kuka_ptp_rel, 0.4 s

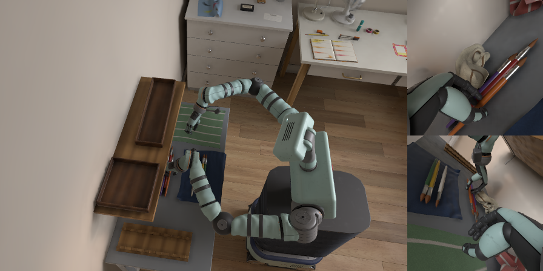R joints 82 74 -43 94 121 -75 4, 631 -221 867, 4 5 -100, 59 81 7, 16, tips 13 25 104, 18 53 105, 4 54 106. L joints 95 26 -48 73 71 -106 89, 702 5 823, 0 0 -100, -100 0 0, 16, tips 13 -25 105, 18 -54 106, 3 -54 106. Torso joints 85. Base. Camera 523 629 2111, 3 -55 -83, -99 -12 4

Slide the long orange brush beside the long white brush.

R: PTP_REL {A1 0.01, A2 -0.03, A3 -0.01, A4 -0.05, A5 0.01, A6 -0.02, A7 -0.02}
R: GRIP(16.2)
L: PTP_REL {A1 -0.33, A2 -0.64, A3 -0.38, A4 0.36, A5 -0.48, A6 -0.16, A7 0.93}
L: GRIP(16.8)
L: SET_middle({middle_x 0.9, middle_y -0.6, middle_z 0.0})
